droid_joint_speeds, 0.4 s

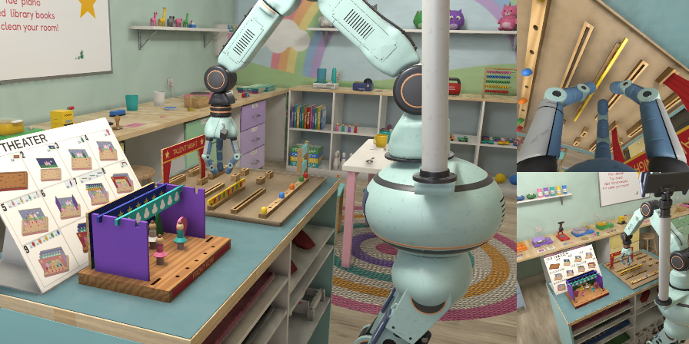R joints -4 36 101 -1 38 4, 500 35 108, -1 0 -100, 100 1 -1, 25, tips 0 -21 146, 18 10 146, -18 11 147. Torso joints 309. Base. Camera -120 1361 476, 35 -90 -25, -93 -36 2

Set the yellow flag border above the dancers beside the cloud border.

[0.20, 0.19, -0.04, 0.02, -0.16, -0.20, 0.82, 0.000, 0.000, 0.000, 0.000, 0.000, 0.000, 0.000, 0.000, 0.000, 0.000, 0.000, 0.000, 0.000]
